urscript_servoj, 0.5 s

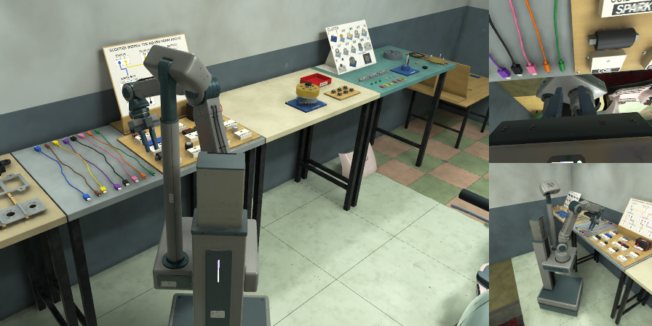R joints -24 19 29 96 -3 96 12, 309 282 954, -37 -32 -87, 67 -75 -1, 26. Torso joints 347. Base. Camera -1247 -33 1808, 86 -2 -50, 0 -100 4
servoj([-0.4204, 0.3266, 0.5015, 1.6728, -0.0456, 1.6797, 0.2157])
rq_move(195)
set_torso([0.347])
set_base([0.000, 0.000, 0.0000])

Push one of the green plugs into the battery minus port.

servoj([-0.4958, 0.5346, 0.4919, 1.6481, -0.0374, 1.7719, 0.3038])
set_base([0.000, 0.000, 0.0001])
